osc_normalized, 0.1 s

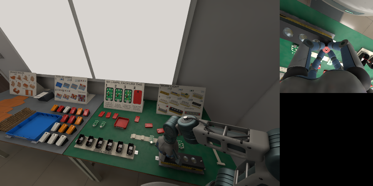R 303 68 94, 0 0 -100, 39 92 0, 20, tips 0 -20 156, 20 0 157, 0 19 157, -19 0 157. Base. Camera 27 177 711, 81 13 -57, 15 -99 0

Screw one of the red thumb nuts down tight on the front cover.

[0.000, 0.000, 0.000, -0.001, 0.000, -0.328, 0.93, 0.000, 0.000, 0.000, 0.000, 0.000, 0.000, 0.000, 0.000, 0.000, 0.000, 0.000, 0.000, 0.000, 0.000, 0.000]
